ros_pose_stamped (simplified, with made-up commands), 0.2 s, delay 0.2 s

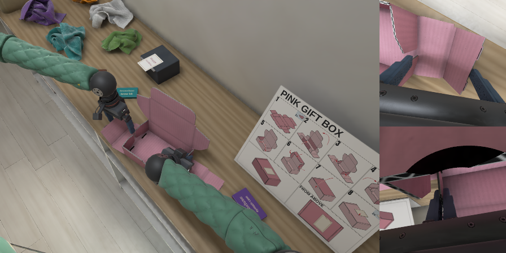R 737 -149 53, 71 3 -70, -4 100 0, 4. L 679 143 72, 0 -15 -99, -5 99 -15, 110. Base. Camera 310 -502 1037, 45 36 -82, 63 -78 0
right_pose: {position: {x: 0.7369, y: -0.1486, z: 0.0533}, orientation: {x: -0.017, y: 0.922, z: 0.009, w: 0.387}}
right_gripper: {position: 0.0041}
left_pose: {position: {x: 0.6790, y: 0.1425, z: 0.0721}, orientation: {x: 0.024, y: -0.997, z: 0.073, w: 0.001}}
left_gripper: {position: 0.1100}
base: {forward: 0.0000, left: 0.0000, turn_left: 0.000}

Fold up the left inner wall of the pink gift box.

right_pose: {position: {x: 0.7368, y: -0.1481, z: 0.0429}, orientation: {x: -0.026, y: 0.923, z: 0.009, w: 0.383}}
right_gripper: {position: 0.0000}
left_pose: {position: {x: 0.6846, y: 0.0744, z: 0.0813}, orientation: {x: 0.026, y: -0.988, z: 0.151, w: -0.003}}
left_gripper: {position: 0.1099}
